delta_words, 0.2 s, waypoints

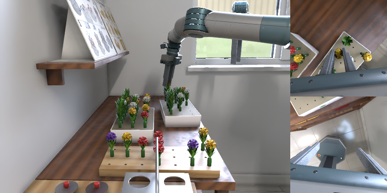R 477 100 1237, 0 100 0, 50 0 86, 128. L 120 230 1294, -15 98 14, 70 0 72, 26. Base. Camera 401, 0 23 97, 100 1 0

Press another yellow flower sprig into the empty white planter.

R right 0 L down 13 tipaway 0 close 3 B500500500
